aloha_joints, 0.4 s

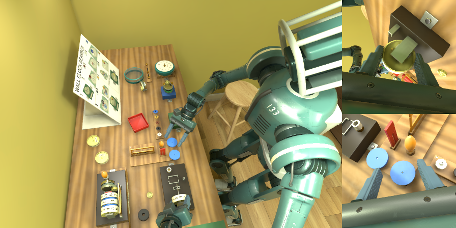R joints 31 30 -50 119 -140 64 8, 441 -4 43, 43 59 -68, 81 -59 0, 66. L joints 33 58 -30 88 -66 96 134, 408 281 70, -22 -74 -64, 84 19 -51, 57. Torso joints 394. Base. Camera 450 525 912, 1 -62 -79, -100 -4 2
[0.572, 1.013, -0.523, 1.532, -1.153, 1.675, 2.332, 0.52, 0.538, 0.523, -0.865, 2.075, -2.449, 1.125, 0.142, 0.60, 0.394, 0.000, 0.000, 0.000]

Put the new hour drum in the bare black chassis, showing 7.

[0.574, 1.013, -0.523, 1.522, -1.149, 1.682, 2.327, 0.61, 0.538, 0.523, -0.865, 2.074, -2.449, 1.126, 0.142, 0.60, 0.394, 0.000, 0.000, 0.000]
